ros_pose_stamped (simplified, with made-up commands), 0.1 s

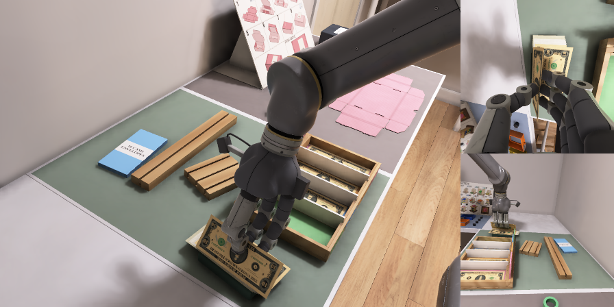R 483 89 78, 6 30 -95, -19 -93 -31, 0, tips 0 -10 174, 30 14 179, 0 13 178, -30 13 179. Camera 330 522 602, 33 -73 -60, -87 -48 10
pose: {position: {x: 0.4829, y: 0.0889, z: 0.0779}, orientation: {x: -0.983, y: 0.100, z: -0.016, w: 0.155}}
gripper: {position: 0.0000}
thumb: {thumb_x: 0.0000, thumb_y: -0.0098, thumb_z: 0.1744}
index: {index_x: 0.0303, index_y: 0.0138, index_z: 0.1786}
middle: {middle_x: 0.0000, middle_y: 0.0130, middle_z: 0.1775}
ring: {ring_x: -0.0303, ring_y: 0.0128, ring_z: 0.1786}

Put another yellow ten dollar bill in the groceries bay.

pose: {position: {x: 0.4829, y: 0.0889, z: 0.0868}, orientation: {x: -0.983, y: 0.100, z: -0.016, w: 0.155}}
thumb: {thumb_x: 0.0000, thumb_y: -0.0089, thumb_z: 0.1741}
index: {index_x: 0.0303, index_y: 0.0108, index_z: 0.1781}
middle: {middle_x: 0.0000, middle_y: 0.0063, middle_z: 0.1756}
ring: {ring_x: -0.0303, ring_y: 0.0104, ring_z: 0.1783}
